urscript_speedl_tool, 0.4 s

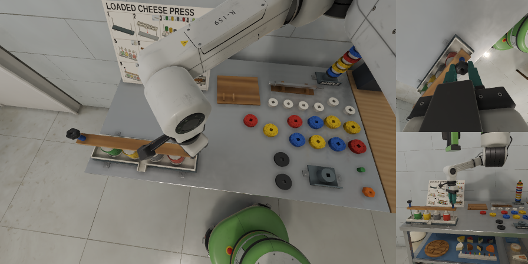R -26 404 112, 0 100 0, 69 0 -72, 30. Base. Head -24 69. Camera 584, 0 93 36, 100 0 0

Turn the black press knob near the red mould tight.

speedl(in_tool([-0.001, -0.001, 0.001, 0.01, 0.00, 2.17]), a=5)
rq_move(202)
set_base([0.000, 0.000, 0.000])
set_head([0.00, 0.00])
